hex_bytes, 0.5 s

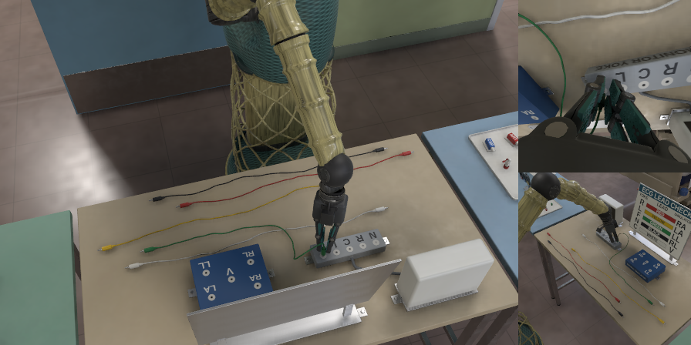R 146 1208 756, -6 96 -28, 97 -2 -26, 11. Camera 1275, -2 77 64, 100 3 0

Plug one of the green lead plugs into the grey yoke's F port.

8157FE83F800800800FFF
